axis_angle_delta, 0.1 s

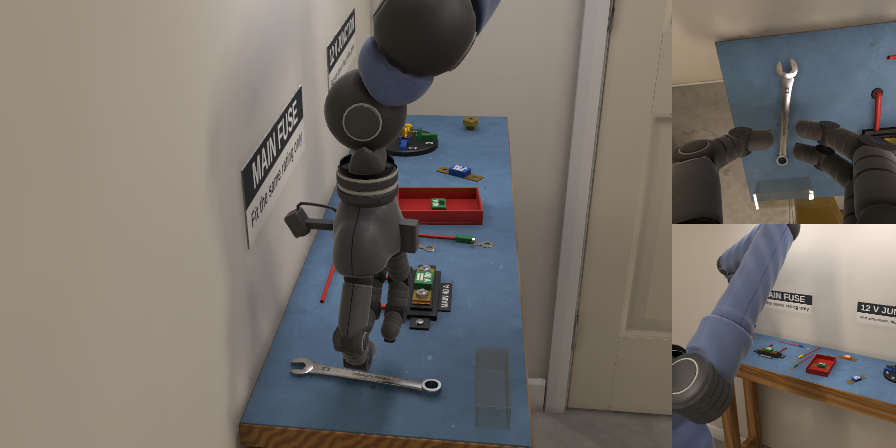R 738 186 47, -1 0 -100, -13 -99 0, 22, tips 0 -23 159, 15 21 160, -15 22 160. Camera 617 902 550, 19 -88 -44, -98 -19 -3

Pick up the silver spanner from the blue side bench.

position: 0.0 -0.1 -0.8; rotation: 0.52 -0.02 -0.85 0.1; thumb: 0.0 0.0 0.0; index: 0.0 0.0 0.0; middle: 0.0 0.0 0.0
